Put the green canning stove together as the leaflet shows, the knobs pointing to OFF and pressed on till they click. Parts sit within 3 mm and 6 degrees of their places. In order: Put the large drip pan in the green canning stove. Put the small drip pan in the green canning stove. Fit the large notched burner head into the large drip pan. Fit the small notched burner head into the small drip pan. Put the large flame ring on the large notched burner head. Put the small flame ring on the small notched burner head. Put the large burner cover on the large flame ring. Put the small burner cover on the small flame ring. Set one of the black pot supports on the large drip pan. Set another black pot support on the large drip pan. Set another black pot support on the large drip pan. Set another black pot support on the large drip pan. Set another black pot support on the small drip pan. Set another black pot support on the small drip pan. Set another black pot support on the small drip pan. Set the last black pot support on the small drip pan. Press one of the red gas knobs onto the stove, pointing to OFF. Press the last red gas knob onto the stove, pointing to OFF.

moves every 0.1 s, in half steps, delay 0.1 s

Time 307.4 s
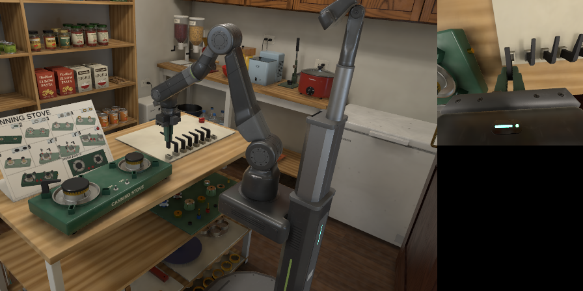C525 R452656596500600500562500578010e508538555

R468434429500512500500
R461454414500514500500
R459472404500514500500
R457486401498514501500
R455492402498514501500
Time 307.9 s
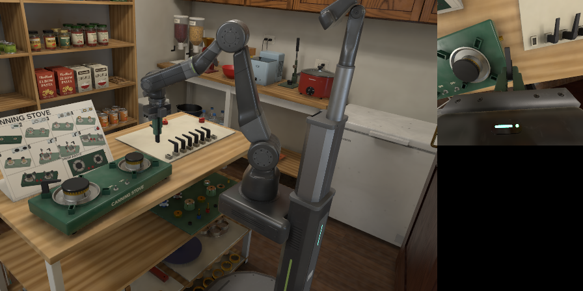C525 R442642575500600501571499571010e514534544

R455496402498516501500
R457498401498516501500
R457498401498516501500
R457498401500516500500
R457496401500514500500
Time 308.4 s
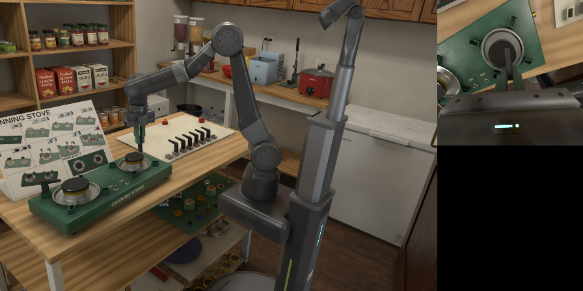C525 R430642548500600500580500559010e509536535

R455496402498514501500
R456498404498516501500
R458496403498516501500
R458496403498514501500
R458496403498514501500
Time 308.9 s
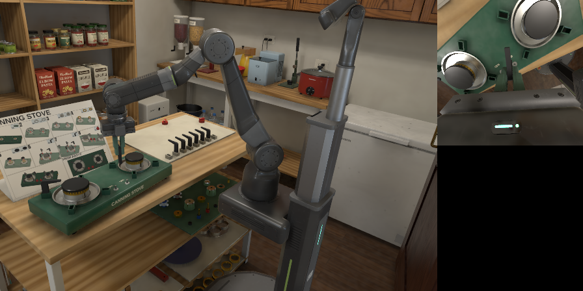C525 R416641518500600500589500546010e499542522

R458496403500516500500
R457496401501516502500
R457498401499514503500
R458500403498514501500
R457504405498514501500
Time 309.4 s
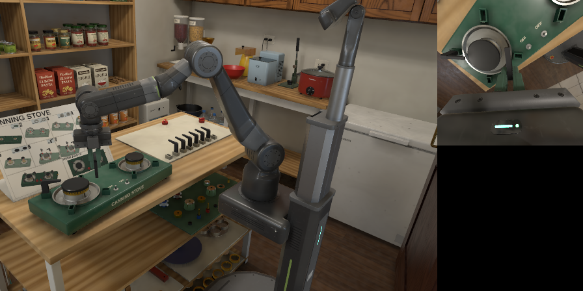C525 R405641493500600500594500534010e491549511

R457512405498514501500
R461528414498514501500
R468540429501512502500
R482540455
R495532482498502501500
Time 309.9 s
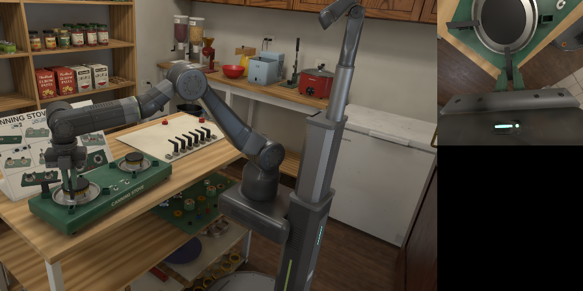C525 R394648470500600501597500522010e480563498

R502514499498502501500
R502504504
hold
hold
hold
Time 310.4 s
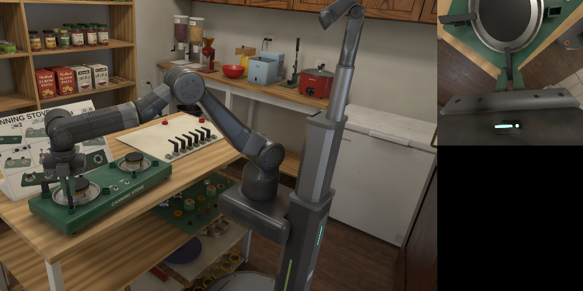C525 R394652469500600500598500522010e479566496

R503496501
hold
R504496503
R504496503
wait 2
R503504501
R503510501
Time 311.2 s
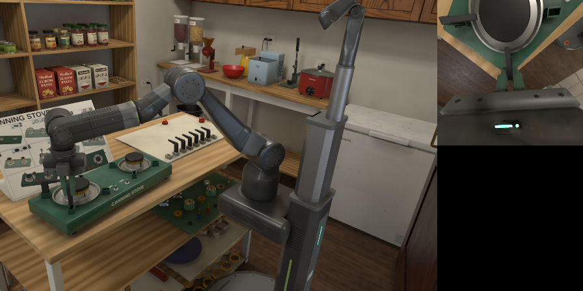C525 R394651470500600500598500522010e479566496

R503516501
R503516501
R503516501
R503516501
R503516501
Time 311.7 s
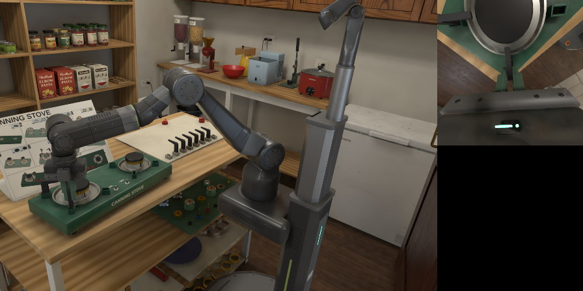C525 R394656470500600500598500522010e478567496

R503514501
R503508501
hold
hold
R503500501500498500510
hold
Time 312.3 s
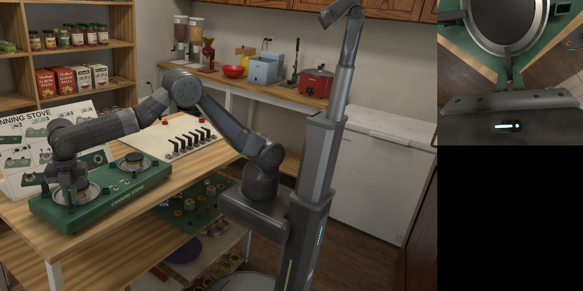C525 R394659470500600500598500522010e477568495

R503500501500500500500
hold
hold
hold
hold
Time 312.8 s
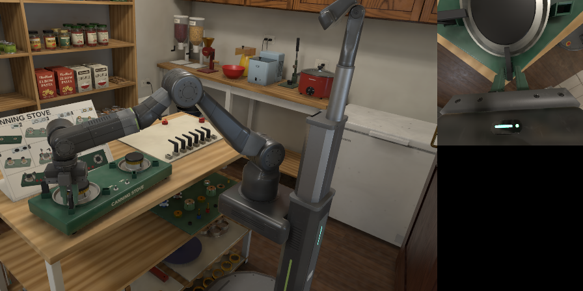C525 R394659470500600500598500522020e477568495

hold
R501484502
R501468502
R503450501
R506442508
R521450537500496500500
R534464568500490500500
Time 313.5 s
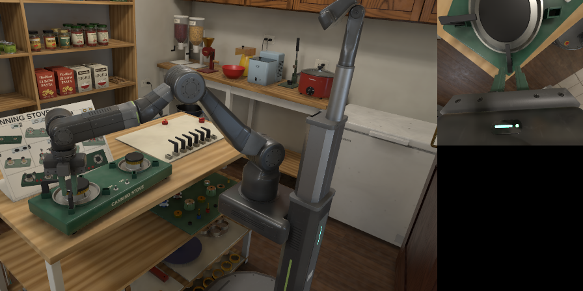C525 R394650470500600500598500522020e479565497

R545480589500486500500
R549492596500486500505
R550502598500486500500
R548504599500486500500
R548506599502486499500
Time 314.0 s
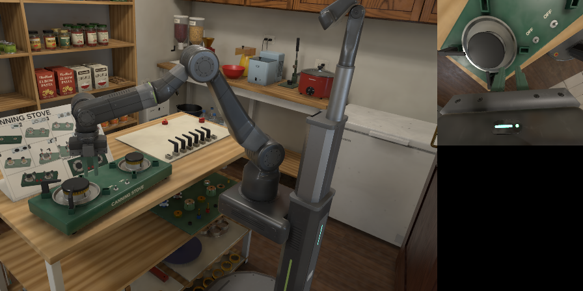C525 R405646493499600500594501533020e490551510

R549506598502486499500
R549508598500486500500
R549506598500486500500
R549506598502486499500
R549506598502486499500
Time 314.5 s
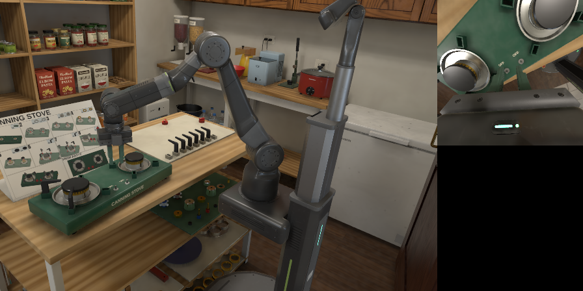C525 R418648520499600499589501546025e498542522

R549508598500486500500
R549508598500486500500
R549506598502486499500
R549506598502486499500
R549506598502488499500
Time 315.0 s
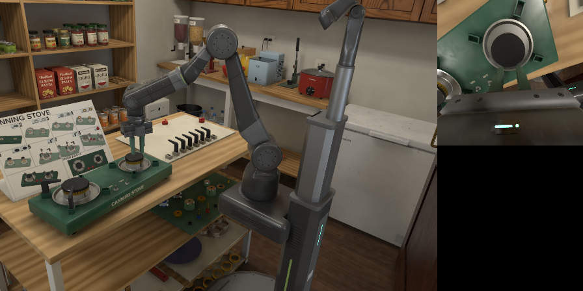C525 R431650547500600500582500557025e505538533

R549508598502488499500
R549508598500486500500
R549506598500486500500
R549506598502486499500
R549508598503486501500
